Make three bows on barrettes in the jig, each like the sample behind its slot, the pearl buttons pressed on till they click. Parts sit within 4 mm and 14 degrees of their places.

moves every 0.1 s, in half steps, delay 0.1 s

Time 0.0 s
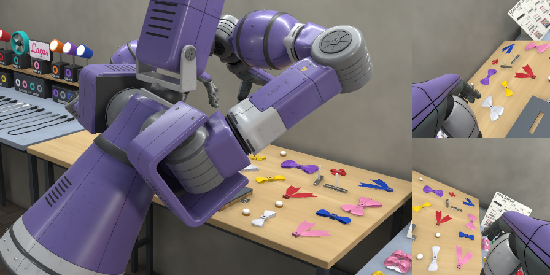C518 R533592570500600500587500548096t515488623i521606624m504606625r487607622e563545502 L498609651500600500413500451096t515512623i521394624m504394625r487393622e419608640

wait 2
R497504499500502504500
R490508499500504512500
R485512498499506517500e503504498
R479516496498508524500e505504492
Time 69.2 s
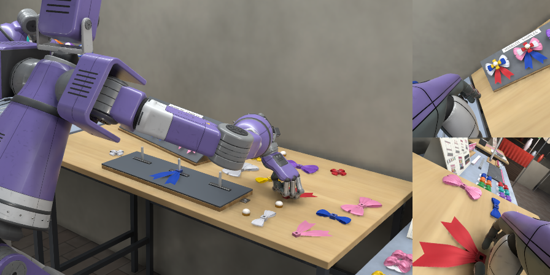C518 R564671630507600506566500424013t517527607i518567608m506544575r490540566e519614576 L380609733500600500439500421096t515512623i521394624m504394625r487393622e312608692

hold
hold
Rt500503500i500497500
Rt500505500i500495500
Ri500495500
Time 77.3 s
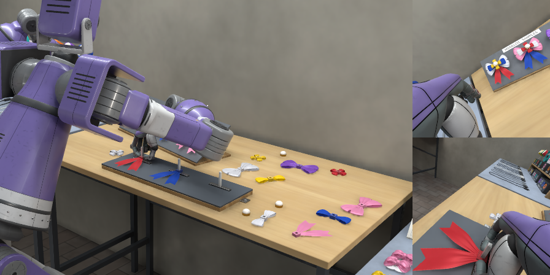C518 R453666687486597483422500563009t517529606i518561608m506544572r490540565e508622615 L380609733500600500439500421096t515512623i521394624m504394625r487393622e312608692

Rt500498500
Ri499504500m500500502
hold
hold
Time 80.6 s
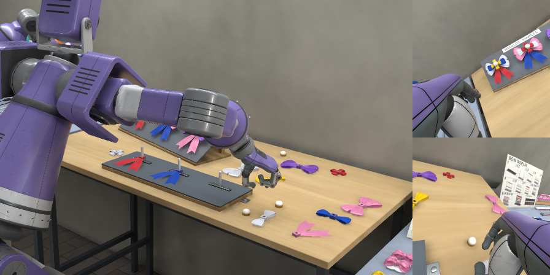C518 R544656607499599514600500507013t517527606i517567608m506544574r490540566e502579530 L380609733500600500439500421096t515512623i521394624m504394625r487393622e312608692

R541516417496566500500
R540516415496566500500
R538516416496566500500
R534518421497564502500
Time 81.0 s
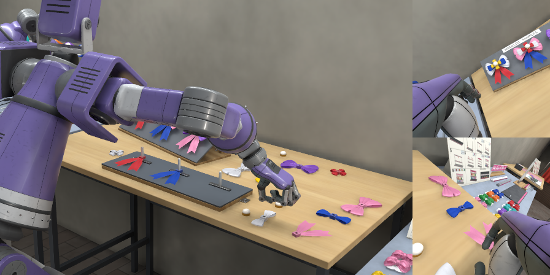C518 R553659588504599510591500459013t517527606i517567608m506544574r490540566e501579530 L380609733500600500439500421096t515512623i521394624m504394625r487393622e312608692

R529518429498558501500
R526516438498552501500
R517512459498536501500
R511508475498522501500
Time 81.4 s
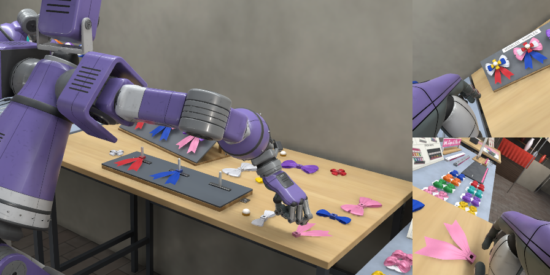C518 R560663572507600507565500424013t517527606i517567608m506544574r490540566e503581531 L380609733500600500439500421096t515512623i521394624m504394625r487393622e312608692

R504504488
hold
R500500500499500498500
hold
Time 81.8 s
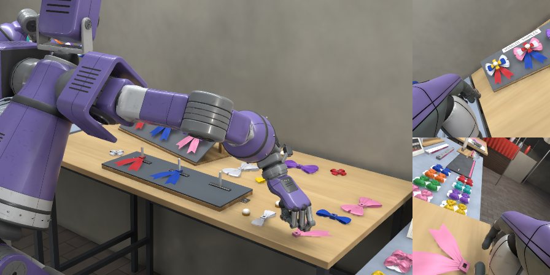C518 R561664569507600505558500418013t517527606i517567608m506544574r490540566e504582532 L380609733500600500439500421096t515512623i521394624m504394625r487393622e312608692

R500502500500500500500
R501502502
R502506508
R505512516
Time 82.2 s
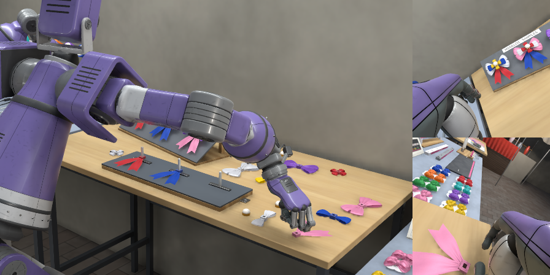C518 R561664569507600505557500418013t517527606i517567608m506544574r490540566e504582532 L380609733500600500439500421096t515512623i521394624m504394625r487393622e312608692

R507520519
R505526520
R503526512
R501524506
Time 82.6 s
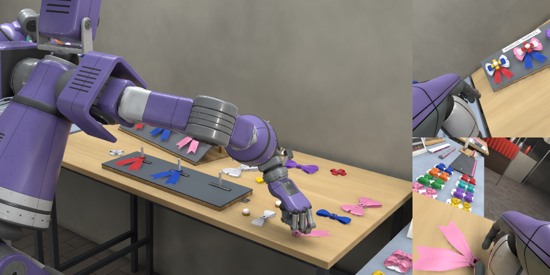C518 R563668572507600505557500418013t517527606i517567608m506544574r490540566e507586535 L380609733500600500439500421096t515512623i521394624m504394625r487393622e312608692

R501518502
R500512500
R500506500
hold
